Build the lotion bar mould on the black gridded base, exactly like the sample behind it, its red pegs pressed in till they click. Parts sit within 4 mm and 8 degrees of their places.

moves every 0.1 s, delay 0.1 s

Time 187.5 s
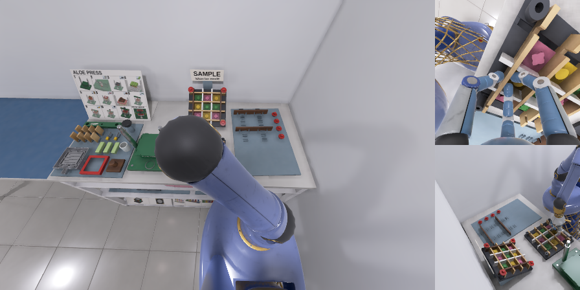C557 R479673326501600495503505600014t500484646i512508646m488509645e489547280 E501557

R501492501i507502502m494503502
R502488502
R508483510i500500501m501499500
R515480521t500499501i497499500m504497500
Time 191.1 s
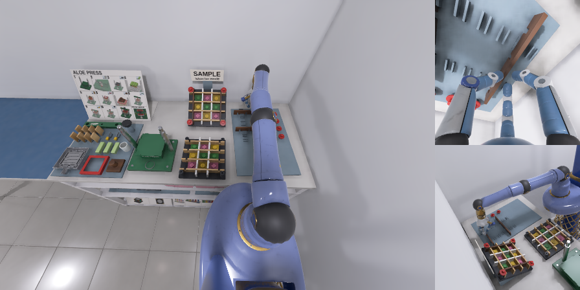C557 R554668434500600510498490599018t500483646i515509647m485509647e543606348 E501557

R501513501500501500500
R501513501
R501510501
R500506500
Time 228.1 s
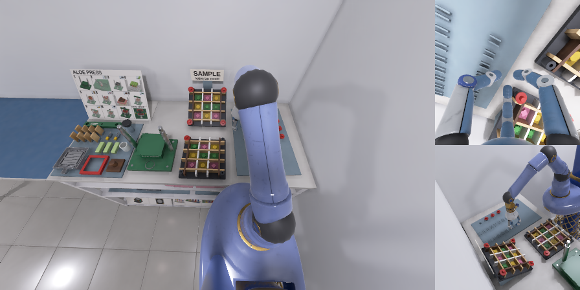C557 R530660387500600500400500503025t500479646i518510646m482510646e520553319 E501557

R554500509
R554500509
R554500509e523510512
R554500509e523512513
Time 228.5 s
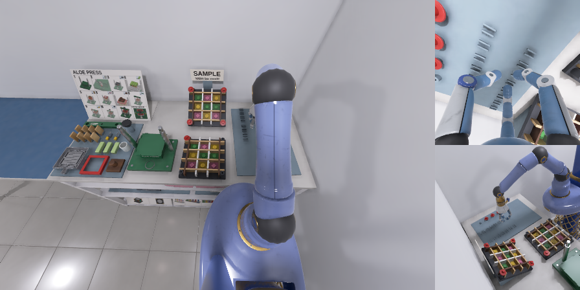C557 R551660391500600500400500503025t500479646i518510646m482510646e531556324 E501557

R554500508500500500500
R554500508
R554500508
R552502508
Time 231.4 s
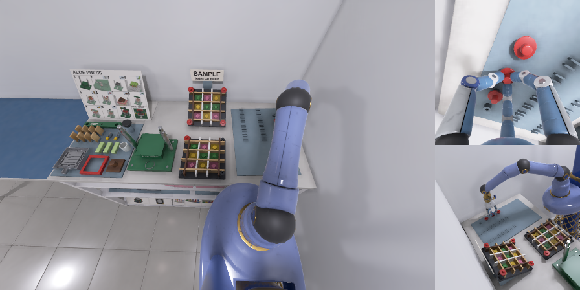C557 R595675399500600500400500503012t500485645i512507644m489507644e556577337 E501557

Rt500503499i496498498m504497498
Rt500507495i490494494m511494493
Rt500508495m511493493
Rt500508496i490494495
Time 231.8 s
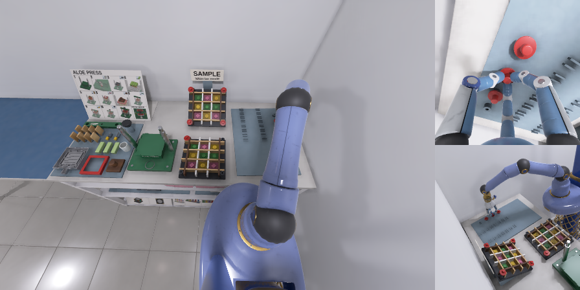C557 R595675399500600500400500503011t500486645i512507645m489506645e556577337 E501557

Rm510494495
hold
hold
R500494500
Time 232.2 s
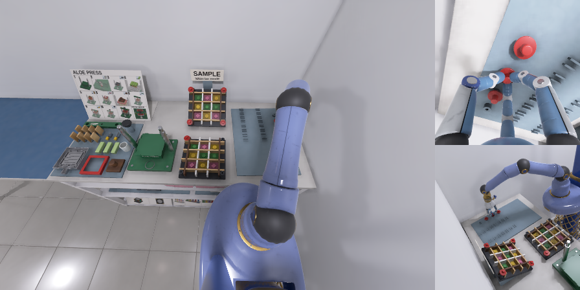C557 R595675399500600500400500503010t500486645i511507645m489506645e556577337 E501557

R500486500
R499474499
R495466497
R479471489
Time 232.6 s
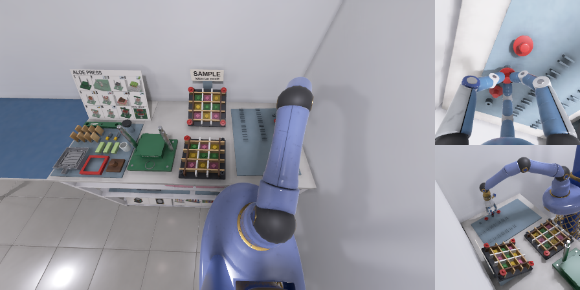C557 R595671399500600500400500503010t500486645i511507645m489506645e555573335 E501557

R463483480
R455492476
R453497475
R452500475e471477481
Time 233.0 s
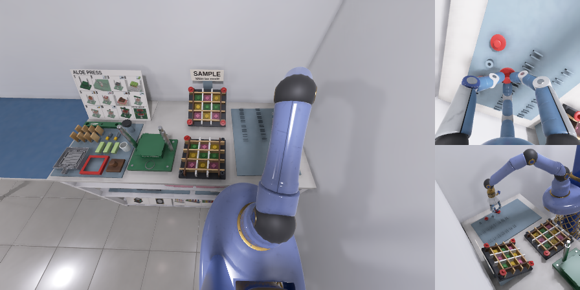C557 R581661391500600501400500503010t500486645i511507645m489506645e547560328 E501557

R451500475e472480481
R451500475e475482480
R452500474
R452500474
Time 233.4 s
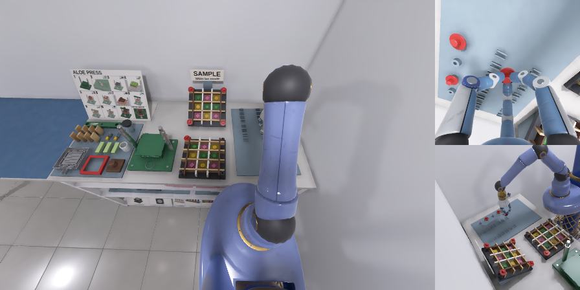C557 R563661382500600501400500503010t500486645i511507645m489506645e535551319 E501557

R452500475
R452500475
R451500475
R452500475
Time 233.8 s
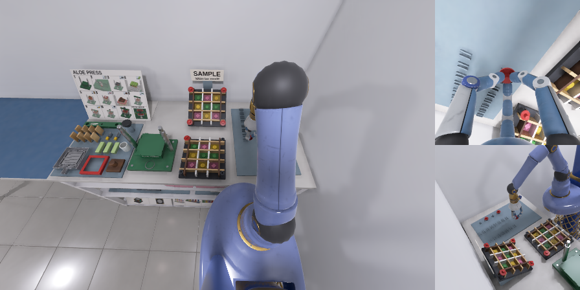C557 R542661370501600501400501503010t500486645i511507645m489506645e526544309 E501557

R452500475
R452500475e483494481
R452500475e483495482
R452500475e486496483
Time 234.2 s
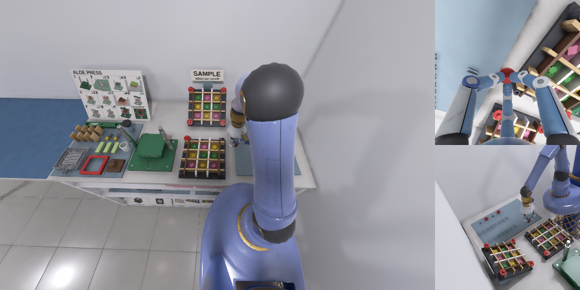C557 R518661357501600501400501503010t500486645i511507645m489506645e519540300 E501557

R452500475e487497484
R452500475e487498485
R452500475m510493494e486499486
R452500475e486500487
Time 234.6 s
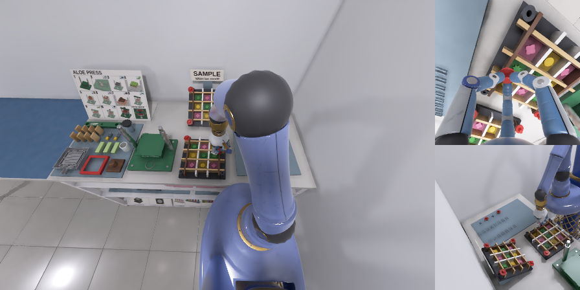C557 R497661346501600500400501503010t500486645i511507645m489506645e513539293 E501557

R452500475500500501500e485501487
R452500475
R453499474
R453499475
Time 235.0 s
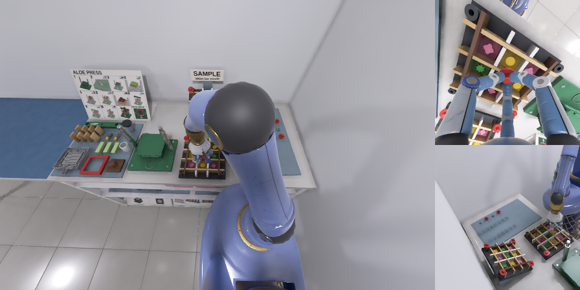C557 R476661335501600501400501503010t500486645i511506645m489506645e506540287 E501557

R455500476
R461503480
R470506484
R482508491
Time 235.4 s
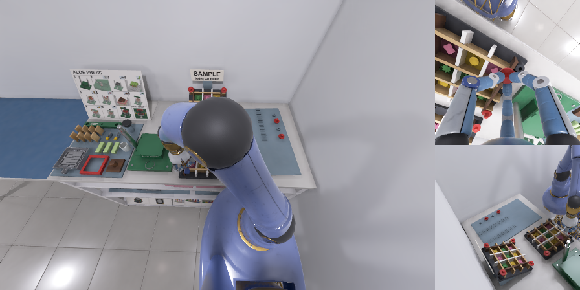C557 R458661325501600501400501503010t500486645i511506645m489506645e498542283 E501557

R492508495
R497504499
Rt500504499m505498498
Rt500502500i497499499m503500499
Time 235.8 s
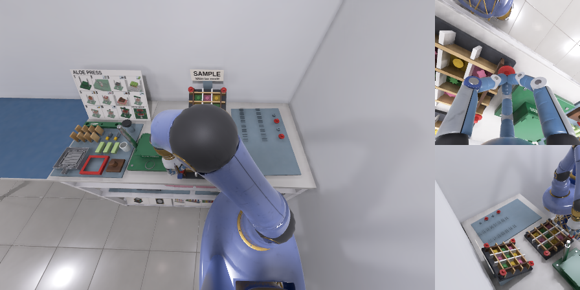C557 R452664322501600500400501503000t500491643i506503642m494502642e495544283 E501557

Rt500492503i503502504m498503504
Rt500492503
Ri501501503m499502503
Ri498499501m501500502
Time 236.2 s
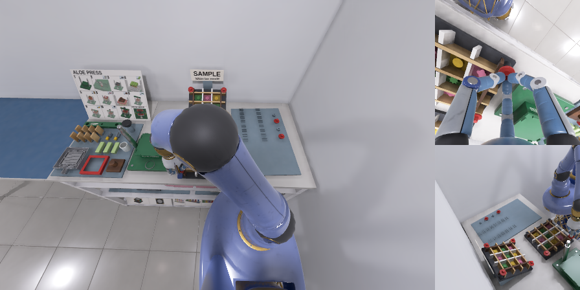C557 R452664322500600500400500503006t500485646i509505645m493503645e495544283 E501557

R500500500i497498501m502499502
Ri496498500m503499501
Rt500501500i498499499m500501500
Rt500506498i493496495m506498496
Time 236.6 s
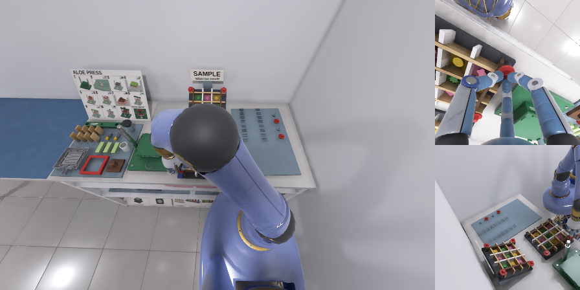C557 R452664322500600501400500503006t500483646i508504647m494502646e495544283 E501557

Rt500510496i488494492m511495493
Rt500510495i486493491m514494491
Rt500505498i488495494m511496494
Rt500499502i501503501m502501501
